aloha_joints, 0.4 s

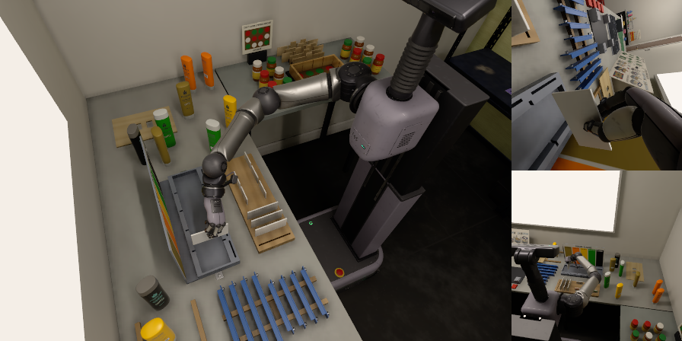R joints 76 23 99 67 -81 -44 -67, 629 42 102, 44 7 -90, -3 100 7, 0, tips 13 35 104, 19 45 105, 6 45 105, -9 35 47. Torso joints 805. Base. Camera 677 472 955, -24 -55 -80, -92 39 1
[1.327, 0.409, 1.727, 1.166, -1.421, -0.773, -1.162, 0.00, 0.013, 0.035, 0.104, 0.019, 0.045, 0.105, 0.006, 0.045, 0.105, -0.009, 0.035, 0.047, 0.805, 0.000, 0.000, 0.000]

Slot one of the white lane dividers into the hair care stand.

[1.261, 0.356, 1.733, 1.031, -1.370, -0.732, -1.309, 0.00, 0.017, 0.068, 0.084, 0.016, 0.028, 0.096, 0.003, 0.027, 0.094, -0.009, 0.035, 0.048, 0.805, 0.000, 0.000, 0.000]
